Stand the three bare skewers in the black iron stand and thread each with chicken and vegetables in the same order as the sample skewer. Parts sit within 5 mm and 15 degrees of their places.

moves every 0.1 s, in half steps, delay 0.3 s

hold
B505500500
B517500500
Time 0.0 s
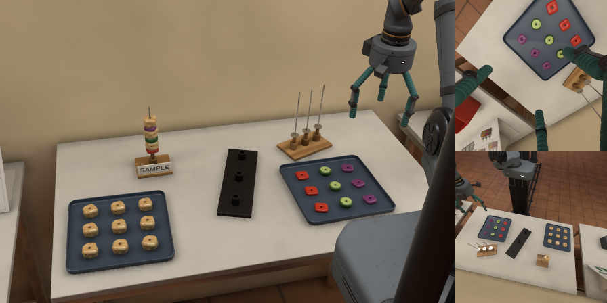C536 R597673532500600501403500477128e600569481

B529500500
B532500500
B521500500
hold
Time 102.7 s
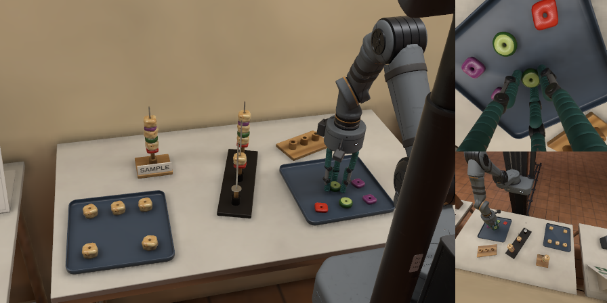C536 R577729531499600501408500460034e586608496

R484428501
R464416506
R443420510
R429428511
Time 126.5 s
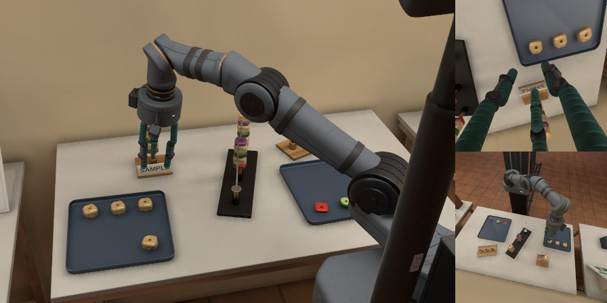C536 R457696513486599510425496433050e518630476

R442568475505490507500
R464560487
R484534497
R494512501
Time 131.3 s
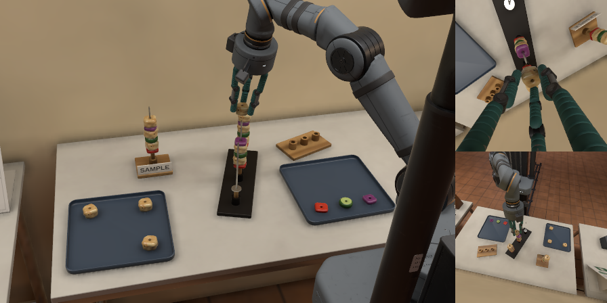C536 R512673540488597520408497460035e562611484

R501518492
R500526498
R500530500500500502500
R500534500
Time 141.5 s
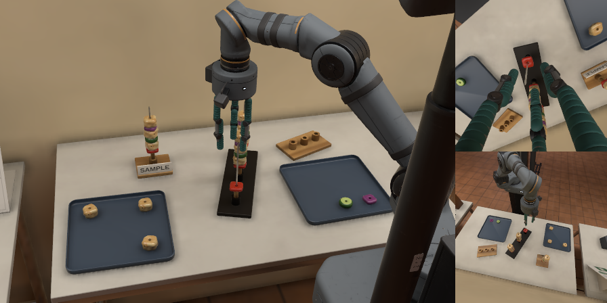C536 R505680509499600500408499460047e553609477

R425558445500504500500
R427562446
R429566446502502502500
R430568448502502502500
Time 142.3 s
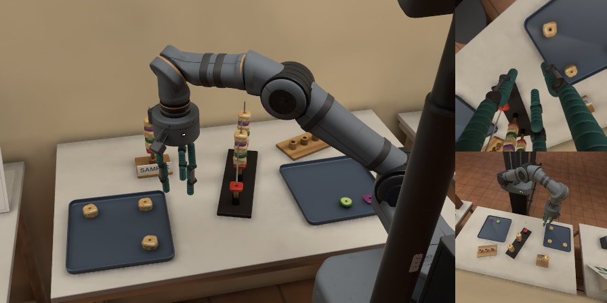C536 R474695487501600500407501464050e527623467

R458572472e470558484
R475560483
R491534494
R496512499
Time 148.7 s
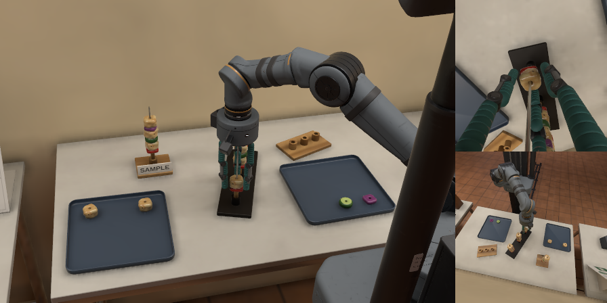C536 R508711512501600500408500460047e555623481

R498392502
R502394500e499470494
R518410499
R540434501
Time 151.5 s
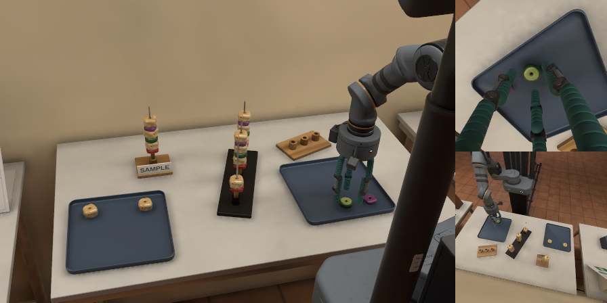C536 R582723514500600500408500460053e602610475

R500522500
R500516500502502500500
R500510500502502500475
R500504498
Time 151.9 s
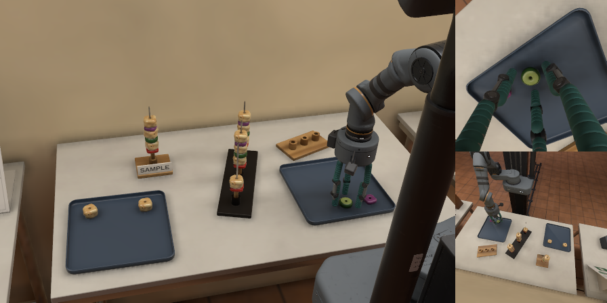C536 R581727513500600500408500460053e601612476

R500502500500498500500
hold
hold
hold
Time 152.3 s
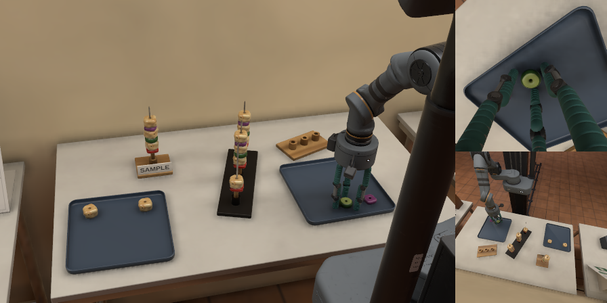C536 R581729513500600500408500461047e601614477

hold
hold
hold
R500474500
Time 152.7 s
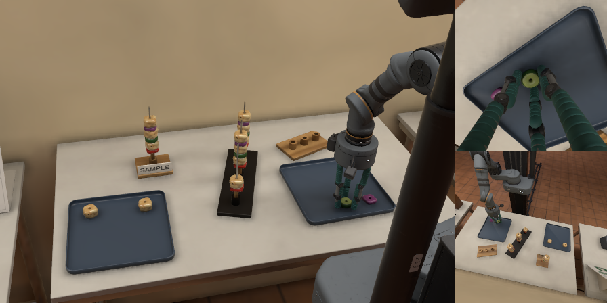C536 R581729513500600500408500460033e601614477

R496446501
R478424500
R457416500
R433420502
R416430503
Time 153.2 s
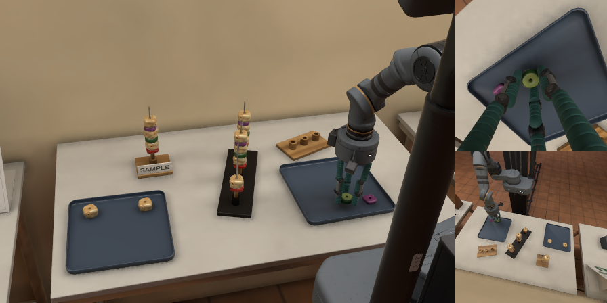C536 R581724514500600501408500460033e602610475

R410436503
R410438503e457500502
R410438503
R408438501
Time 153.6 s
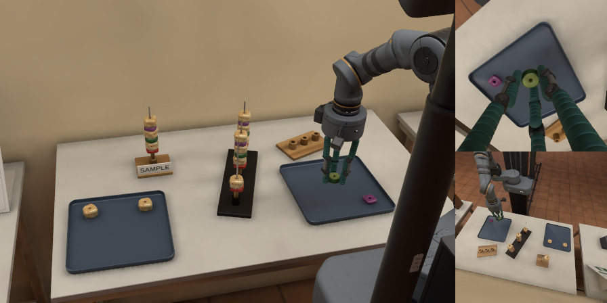C536 R568707514500600500408500460033e597604472

R406440503
R404444504
R404446504
R402448504
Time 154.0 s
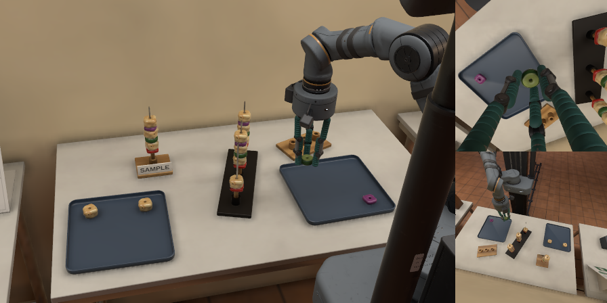C536 R549693514500600500408500460033e587604473

R398456503
R398464501
R412476502
R433488502
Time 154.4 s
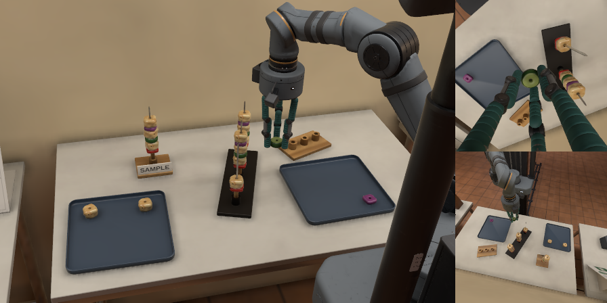C536 R529681515500600500408500460033e573605477

R463496503
R487500502
hold
hold
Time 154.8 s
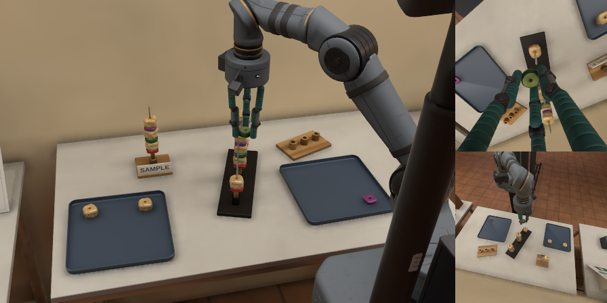C536 R511675515500600500408500460033e556608480

R496504489
R494510478
R496512479
R500512488
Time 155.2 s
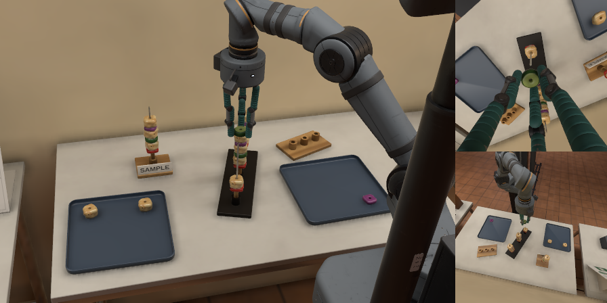C536 R509675516500600500408500460033e555609480

R501518496
R500526498
R498536500e501518504
R498546500
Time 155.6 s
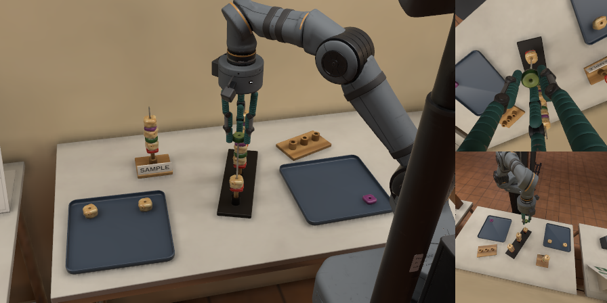C536 R509677512500600500408500460033e556608478

R500560500
R500570500
R498576500
R498574500
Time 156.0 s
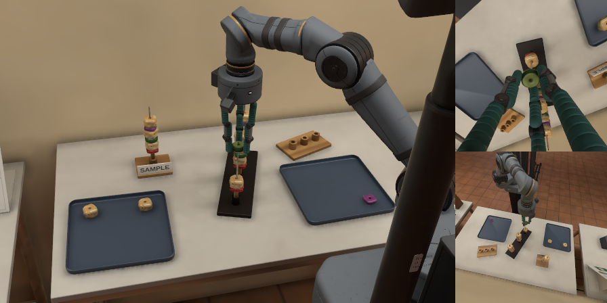C536 R508685512500600500408500460033e556612478

R498556500
R500536500
R500518500
R500510500500500500514
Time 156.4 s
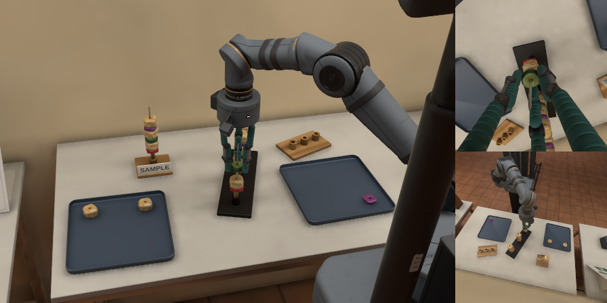C536 R508699512501600500408501460033e555617480

hold
hold
hold
hold
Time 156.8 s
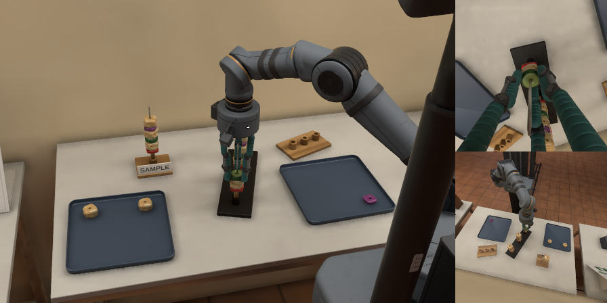C536 R508706512500600500408500460034e555620480

hold
R500470500
R500438500
R498412502
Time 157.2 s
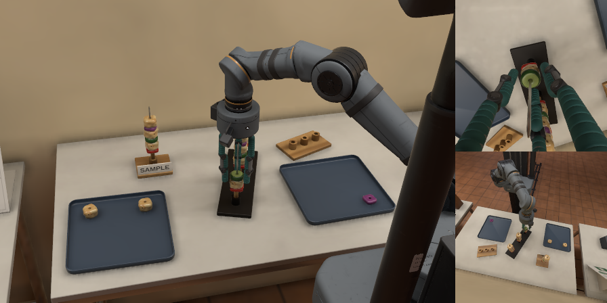C536 R508706512500600500408500460047e555620480

R494404501
R482404499500498500500e485476495
R464414497500494500500e466488498
R440444495502492500500e441504499
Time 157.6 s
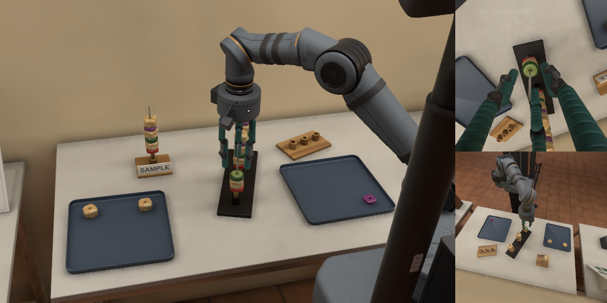C536 R508695512500600500408500460047e556615479

R420480491502490500500
R408516491502488500500
R406540492502488500503
R410556493504488501500
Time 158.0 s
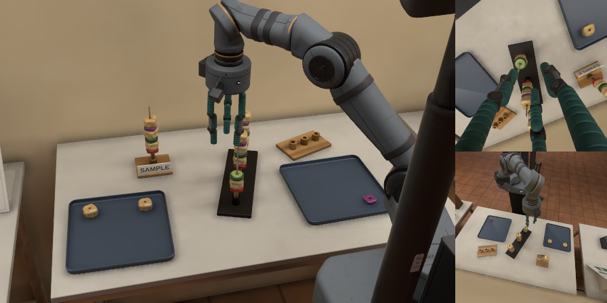C536 R498677511498600501410499456047e550611478

R414564492504486503500
R416568492503486505500
R418572495505486505500
R420576495505486505500
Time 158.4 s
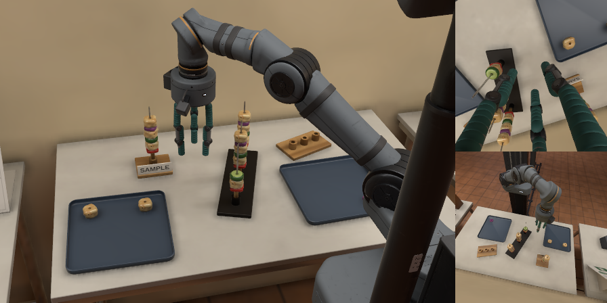C536 R479686509498600502415499448050e532620478

R424578494503486505500
R430580495503488505503
R436582496503490505500
R451574499504494503500
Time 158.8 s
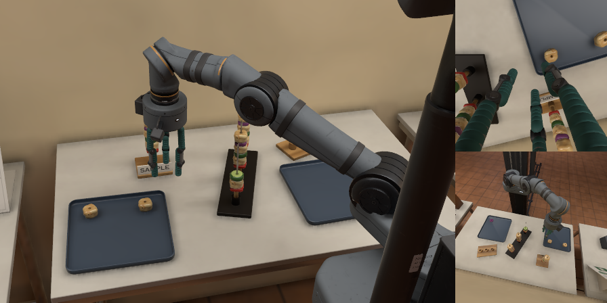C536 R462701508496600503420499440050e518632477

R469560500502496502500
R486534501502498502500
R495512503
hold
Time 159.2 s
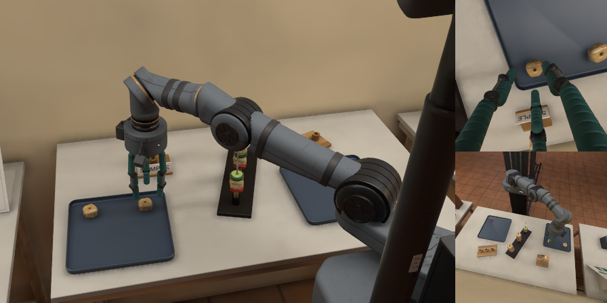C536 R451717507495600504424499435053e506646475

hold
hold
R500500500
R500508500
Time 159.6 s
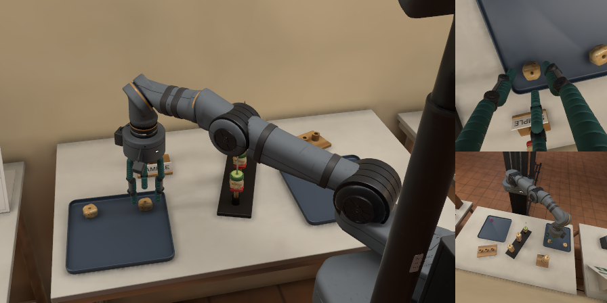C536 R450720507494600505425498434053e505649474

R498524502e504522503
R498536502502500502500
R498536502
R500526502
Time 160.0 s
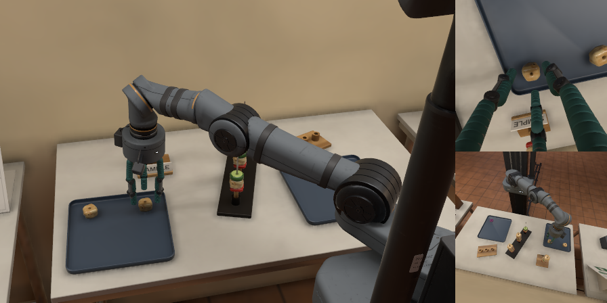C536 R450720507494600505425498434053e505649474

R496514501500502500500
R498508500500502500475
R500504500500500500500
R502502502500498500500
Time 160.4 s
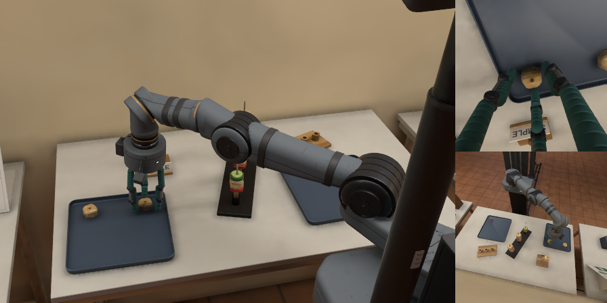C536 R449727508493600505425498434053e506654475

hold
R498500498
hold
hold
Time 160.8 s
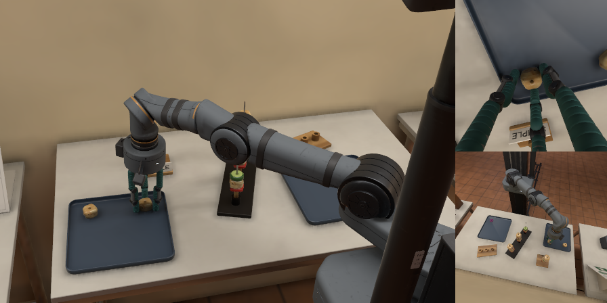C536 R449728508493600505425498434039e506655475

R500500500500500500492
hold
R500500500
hold
